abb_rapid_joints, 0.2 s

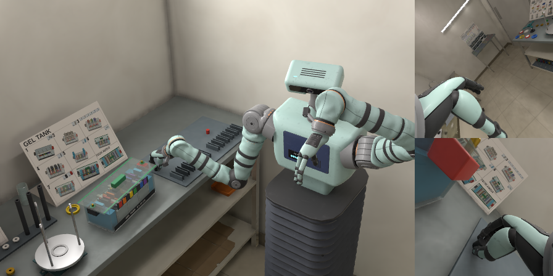R joints 14 9 64 116 7 -98 51, 237 -656 886, 1 -21 -98, 3 -98 21, 14, tips 13 26 105, 18 52 105, 3 52 105. L joints 135 73 -81 96 138 -112 90, 454 188 1352, 0 0 -100, -100 0 0, 81, tips 13 10 103, 18 -89 104, 3 -90 105. Torso joints 264. Base. Camera 1498 713 2203, -64 -54 -54, -62 78 -4
T_ROB_R: MoveAbsJ [14.0,8.8,63.9,115.7,6.8,-97.9,50.8], vmax, fine, tool0;
T_ROB_R: g_MoveTo 13.7;
T_ROB_R: Set_thumb [12.8,25.6,104.9];
T_ROB_R: Set_index [17.8,51.9,105.5];
T_ROB_R: Set_middle [3.4,52.0,105.2];
T_ROB_L: MoveAbsJ [135.5,73.4,-80.7,96.2,137.9,-112.3,89.9], vmax, fine, tool0;
T_ROB_L: g_MoveTo 80.6;
T_ROB_L: Set_thumb [12.7,10.3,103.3];
T_ROB_L: Set_index [17.8,-89.0,104.3];
T_ROB_L: Set_middle [3.5,-89.5,105.2];
Set_torso [264.3];
Set_base [0.0,0.0,0.0];

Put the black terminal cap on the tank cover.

T_ROB_R: g_MoveTo 0.0;
T_ROB_R: Set_thumb [12.9,25.2,103.8];
T_ROB_R: Set_index [17.7,53.3,105.3];
T_ROB_R: Set_middle [3.3,47.0,105.1];
